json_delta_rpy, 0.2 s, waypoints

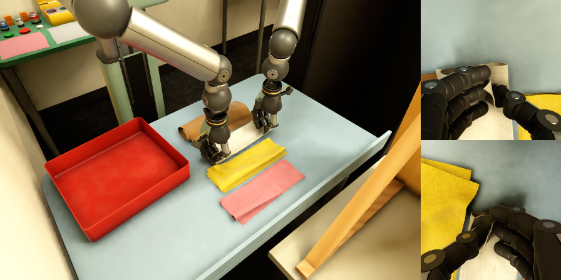R 484 1 27, -4 -1 -100, -96 -28 4, 5, tips 0 -11 144, 23 8 146, 0 12 147, -23 9 146. L 483 226 30, -4 2 -100, 99 -15 -4, 5, tips 0 12 145, 23 -10 146, 0 -12 147, -23 -9 146. Base. Camera 984 -375 714, -58 41 -70, 60 80 -2

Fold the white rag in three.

{"right": {"position": {"x": 3.1, "y": 0.9, "z": -0.5}, "rotation": {"roll": -0.1, "pitch": -0.7, "yaw": -2.1}, "grip": 0.13, "thumb": {"thumb_x": 0.0, "thumb_y": -7.2, "thumb_z": 0.0}, "index": {"index_x": 0.0, "index_y": 8.0, "index_z": 0.6}, "middle": {"middle_x": 0.0, "middle_y": 4.2, "middle_z": -0.3}, "ring": {"ring_x": 0.0, "ring_y": 6.8, "ring_z": 0.2}}, "left": {"position": {"x": 2.5, "y": -0.5, "z": 0.9}, "rotation": {"roll": -0.6, "pitch": -0.7, "yaw": 1.2}, "grip": 0.15, "thumb": {"thumb_x": 0.0, "thumb_y": 7.4, "thumb_z": 0.8}, "index": {"index_x": 0.0, "index_y": -6.1, "index_z": 0.7}, "middle": {"middle_x": 0.0, "middle_y": -5.5, "middle_z": -0.3}, "ring": {"ring_x": 0.0, "ring_y": -7.5, "ring_z": 0.9}}}
